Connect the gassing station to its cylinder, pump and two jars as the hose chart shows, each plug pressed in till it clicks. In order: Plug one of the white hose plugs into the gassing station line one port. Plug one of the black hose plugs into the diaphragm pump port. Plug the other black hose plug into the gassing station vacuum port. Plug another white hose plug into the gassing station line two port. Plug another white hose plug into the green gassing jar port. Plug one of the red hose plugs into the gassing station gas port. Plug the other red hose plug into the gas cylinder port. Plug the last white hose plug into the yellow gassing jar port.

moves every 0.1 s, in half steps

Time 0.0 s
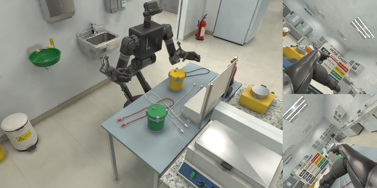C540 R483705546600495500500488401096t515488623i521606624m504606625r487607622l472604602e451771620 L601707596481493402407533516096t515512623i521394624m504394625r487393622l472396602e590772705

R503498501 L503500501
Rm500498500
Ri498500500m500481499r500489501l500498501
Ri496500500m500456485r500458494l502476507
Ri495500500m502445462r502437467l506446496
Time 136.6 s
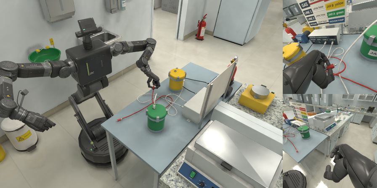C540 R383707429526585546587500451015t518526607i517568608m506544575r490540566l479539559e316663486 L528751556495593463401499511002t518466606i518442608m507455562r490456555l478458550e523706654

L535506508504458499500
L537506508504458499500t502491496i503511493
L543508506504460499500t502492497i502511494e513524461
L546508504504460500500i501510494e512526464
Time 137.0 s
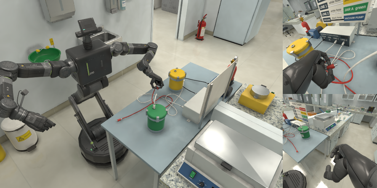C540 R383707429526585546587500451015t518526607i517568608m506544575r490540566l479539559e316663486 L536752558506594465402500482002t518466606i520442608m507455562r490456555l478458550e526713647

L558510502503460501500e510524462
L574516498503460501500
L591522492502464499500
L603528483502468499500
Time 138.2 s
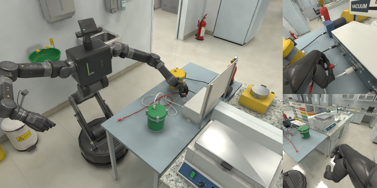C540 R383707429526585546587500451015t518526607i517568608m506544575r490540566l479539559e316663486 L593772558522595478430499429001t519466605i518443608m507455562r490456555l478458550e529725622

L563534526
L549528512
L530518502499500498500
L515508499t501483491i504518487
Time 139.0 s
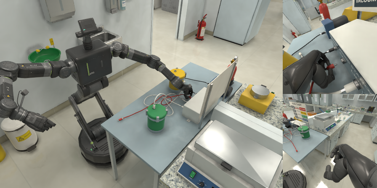C540 R383707429526585546587500451015t518526607i517568608m506544575r490540566l479539559e316663486 L602778560523595478431500427001t518465605i519442608m507455562r490456555l478458550e529726617

Lt501493497i502511493
Li501510493
hold
L501498502
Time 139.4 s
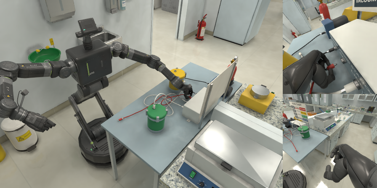C540 R383707429526585546587500451015t518526607i517568608m506544575r490540566l479539559e316663486 L602778560523595478431500427002t519466606i518442608m507455562r490456555l478458550e529726617

hold
Lt499492497
hold
hold
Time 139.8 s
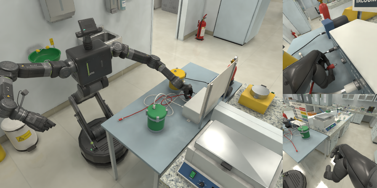C540 R383707429526585546587500451015t518526607i517568608m506544575r490540566l479539559e316663486 L602778560523595478431500427002t518466606i518442608m507455562r490456555l478458550e529726617

hold
hold
hold
hold
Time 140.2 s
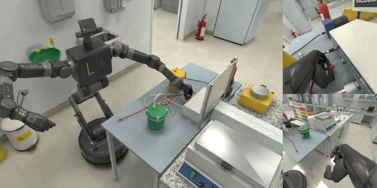C540 R383707429526585546587500451015t518526607i517568608m506544575r490540566l479539559e316663486 L602778560523595478431500427002t518467606i518442608m507455562r490456555l478458550e529726617

hold
hold
hold
hold
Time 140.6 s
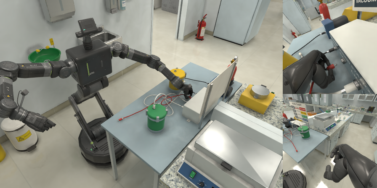C540 R383707429526585546587500451015t518526607i517568608m506544575r490540566l479539559e316663486 L602778560523595478431500427002t518467606i518443608m507455562r490456555l478458550e529726617

hold
hold
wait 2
L502498499499502498500i502510494
L506498498497504497500t501491496
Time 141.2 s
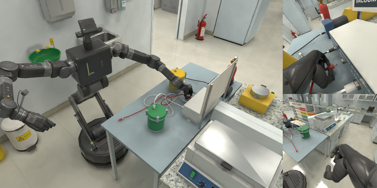C540 R383707429526585546587500451015t518526607i517568608m506544575r490540566l479539559e316663486 L602778560523595478431500428002t518467606i518443608m507455562r490456555l478458550e529726617

L508498497496504495500
L508496497493506494500
L507496495493506494500
L509496495t501489495i503512493
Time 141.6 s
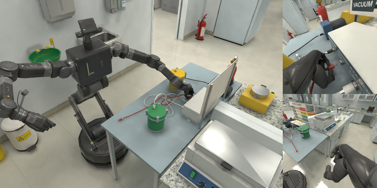C540 R383707429526585546587500451015t518526607i517568608m506544575r490540566l479539559e316663486 L604777559525593474428500430002t518467606i518443608m507455562r490456555l478458550e529726619

L508498493497502497500t500490495i502511493
L508498493t500491496i501510494
L507498495t501490495i502511493
L508498493t501491496i502510494
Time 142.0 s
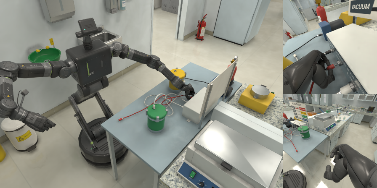C540 R383707429526585546587500451015t518526607i517568608m506544575r490540566l479539559e316663486 L605777557526592472428500431002t518466606i519443608m507455562r490456555l478458550e529726618

L508498493500498500500
L509498490499494498500t501491496i500511493
Li502510494
Lt502490495i503512493
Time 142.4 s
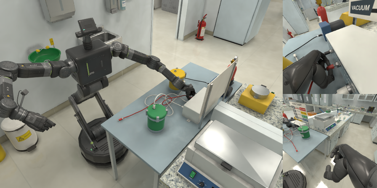C540 R383707429526585546587500451015t518526607i517568608m506544575r490540566l479539559e316663486 L607777556528592473430500429002t517466606i518442608m507455562r490456555l478458550e529727615

Lt502487494i503514491
Lt502485493i503515490
Lt503483491i504517488
Lt503482490i504519486
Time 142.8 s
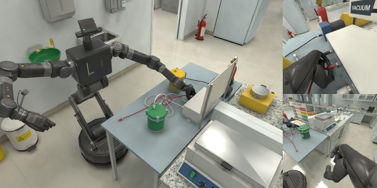C540 R383707429526585546587500451015t518526607i517568608m506544575r490540566l479539559e316663486 L607777556528592473430500429002t517466606i519443608m507455562r490456555l478458550e529727615

Lt503481489i504520485
hold
L503500497
L506500493497498499500
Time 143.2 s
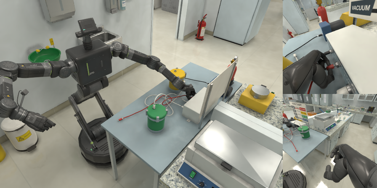C540 R383707429526585546587500451015t518526607i517568608m506544575r490540566l479539559e316663486 L607777556528592473430500429001t517466605i519442608m507455562r490456555l478458550e529727614

L508500488497496499500
L510500488497494499500
L512500485499494498500
L513500484499494498500
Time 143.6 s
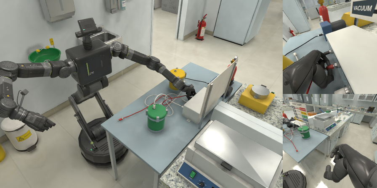C540 R383707429526585546587500451015t518526607i517568608m506544575r490540566l479539559e316663486 L608777555530592473433500426001t516465605i519442608m507455562r490456555l478458550e529727612

L513500484497492499500
L512500485497492499500t505481489i504519487
L511498483497490499500
L506500487500488500500
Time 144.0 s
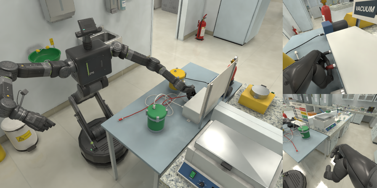C540 R383707429526585546587500451015t518526607i517568608m506544575r490540566l479539559e316663486 L609777554532591475438500422001t515465605i518442607m507455562r490456555l478458550e529727608

L506500487500488500500
L506500487498490501500
L508500486498492501500
L508500486500494500500
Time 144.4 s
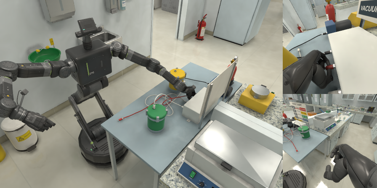C540 R383707429526585546587500451015t518526607i517568608m506544575r490540566l479539559e316663486 L609777554534591477444500417001t514465605i518442608m507455562r490456555l478458550e528727604

L506500487500498500500
hold
hold
hold
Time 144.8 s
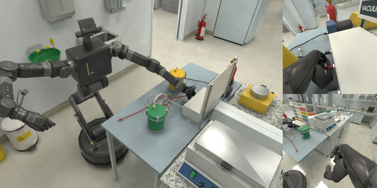C540 R383707429526585546587500451015t518526607i517568608m506544575r490540566l479539559e316663486 L609777554534591478445500416001t513465605i518442608m507455562r490456555l478458550e528727604

L505500492501508502500
L502500495501514504500
L500500500503518503500
L499498503503516503500
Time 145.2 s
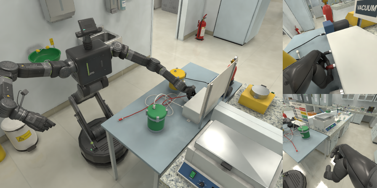C540 R383707429526585546587500451015t518526607i517568608m506544575r490540566l479539559e316663486 L608777554531592476438501421001t515465605i518442608m507455562r490456555l478458550e529727607

L498498501501512504500
Lt503485492i503515490
L501498497t501495497i501506497
L504498494500500500500t500501500i499500500
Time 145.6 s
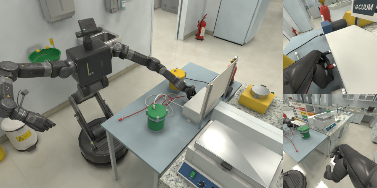C540 R383707429526585546587500451015t518526607i517568608m506544575r490540566l479539559e316663486 L608777554529593476436500423002t516465606i518442608m507455562r490456555l478458550e529727609

Li499499500
Lt500502500i500499500
Lt500503500i500498500
Lt500506500i499494499m500500502r500501501l500501501
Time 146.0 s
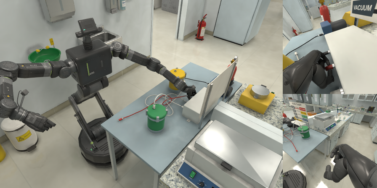C540 R383707429526585546587500451015t518526607i517568608m506544575r490540566l479539559e316663486 L609777554529593476436500423006t515468606i518439608m507455562r490456555l478458550e529727608

Lt501508500i499491499m500501506r500504503l500501503
Lt501505501m500502507r500502504l501502506
Li500497500m500501507r500499506l500501504
L495488504t501500501m500500506r500500506
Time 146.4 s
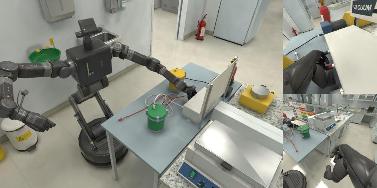C540 R383707429526585546587500451015t518526607i517568608m506544575r490540566l479539559e316663486 L609777554529593476436500423015t516475606i517431607m507457571r490458561l478460555e529727607

L488468509500504500500l500500502e508486527
L476444511500512500500r500502503e510478550
L464422507498522501500r500500502e511472564
L451414499498528501500i500501500r500500502l500500502e507472566
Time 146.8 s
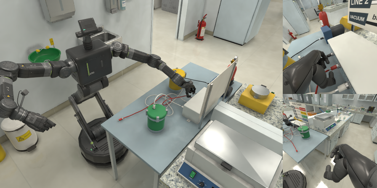C540 R383707429525585546587500451015t518526607i517568608m506544575r490540566l479539559e316663486 L603765554526592472428500430015t517474607i517431607m507457574r490460565l478460557e530723616

L442412492498532501500e505470560
L431418485500534500500e504472552
L424422479500534500500l501501501e503474542
L419432477499534503500m500500501e502478533
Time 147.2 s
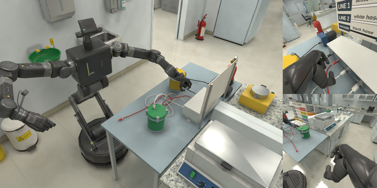C540 R383707429526585546587500451015t518526607i517568608m506544575r490540566l479539559e316663486 L589749551520592467414500448015t517474607i517432607m507457574r490460566l479461559e531718627

L416434474499534503500e500478528
L413444472499534503500
L410450469498534501500
L407458468498534501500
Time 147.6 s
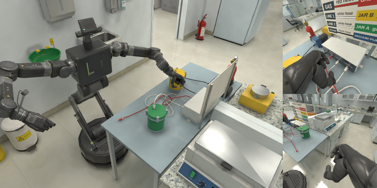C540 R383707429526585546587500451015t518526607i517568608m506544575r490540566l479539559e316663486 L571738545512592463405500470015t517474607i517432607m507457575r490460566l479461559e531714631

L405464467498536501500
L405470467499536503500
L402474466499536503500e504492488
L402482466498534501500
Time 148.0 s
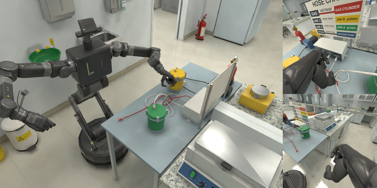C540 R383707429526585546587500451015t518526607i517568608m506544575r490540566l479539559e316663486 L551733538502592460400499493015t517474607i517432607m507457575r490460566l479461559e531713630

L402490466498534501500
L400496465500536500500
L401500464501536502500
L401506464499534503500
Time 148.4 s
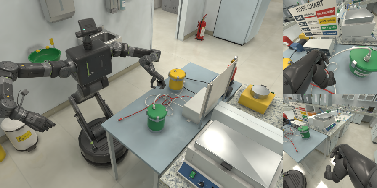C540 R383707429526585546587500451015t518526607i517568608m506544575r490540566l479539559e316663486 L530732530492592461402499517015t517474607i517432607m507457575r490460566l479461559e532715625

L404514465498534501500
L402522466498534501500e497522463
L404526465498534501500e496520461
L407532466498534501500
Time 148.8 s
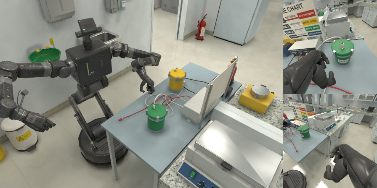C540 R383707429526585546587500451015t518526607i517568608m506544575r490540566l479539559e316663486 L510737523483591463408500540015t517474607i517432607m507457575r490460566l479461559e531720617

L409538467498534501500
L412544469499534503500
L412550469499534503500
L414558470500534500500
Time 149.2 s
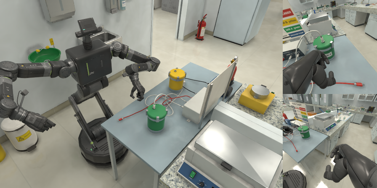C540 R383707429526585546587500451015t518526607i517568608m506544575r490540566l479539559e316663486 L491746516474591468420499561015t517474607i517432607m507457575r490460566l479461559e529727609

L419564470498532501500e480538469
L424572473498532501500
L432574476498532501500
L444574480498530501500
